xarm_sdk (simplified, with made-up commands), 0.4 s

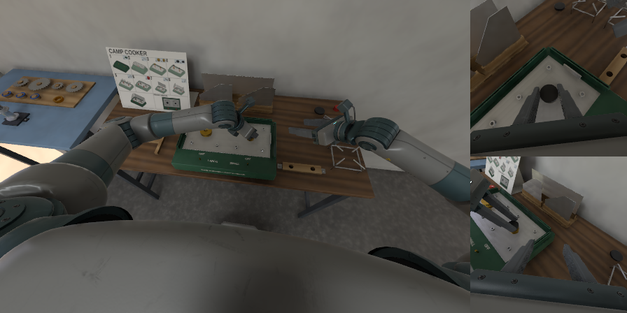R 575 -189 196, 59 49 -64, 64 -77 0, 70. L 581 -3 119, 44 -36 -82, -63 -78 0, 42. Base. Head 8 60. Camera 121 8 691, 49 7 -87, 14 -99 0
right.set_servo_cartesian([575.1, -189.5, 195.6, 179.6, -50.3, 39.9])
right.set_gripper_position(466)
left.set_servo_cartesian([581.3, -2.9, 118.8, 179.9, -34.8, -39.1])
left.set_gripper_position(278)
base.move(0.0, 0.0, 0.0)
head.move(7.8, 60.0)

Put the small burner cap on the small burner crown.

right.set_servo_cartesian([620.3, -221.0, 177.2, 179.8, -50.3, 33.4])
right.set_gripper_position(491)
left.set_servo_cartesian([577.5, 0.4, 135.3, 179.9, -34.8, -39.1])
left.set_gripper_position(427)
